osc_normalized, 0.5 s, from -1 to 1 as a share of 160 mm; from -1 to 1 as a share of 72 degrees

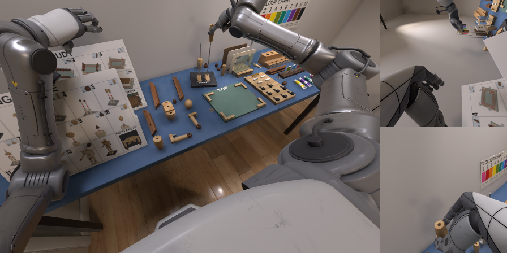R 742 -468 268, 57 43 -70, 60 -80 0, 11, tips 15 31 134, 17 68 136, 7 48 70, -11 46 62. L 734 45 318, 84 -10 -53, -16 89 -42, 104, tips 9 10 133, 25 -112 135, 7 -113 135, -11 -113 131. Base. Head -27 52. Camera 122 -36 507, 54 -28 -79, -45 -89 0

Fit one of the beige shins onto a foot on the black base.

[-0.002, -0.003, -0.061, -0.003, 0.010, 0.000, 1.00, 0.000, 0.000, 0.000, 0.000, 0.000, 0.000, 0.000, 0.000, 0.000, 0.000, 0.000, 0.000, 0.000, 0.000, 0.000, 0.000, 0.000, 0.000, -1.00, 0.000, 0.000, 0.000, 0.000, 0.000, 0.000, 0.000, 0.000, 0.000, 0.000, 0.000, 0.000, 0.000, 0.000, 0.000, 0.000, 0.000]
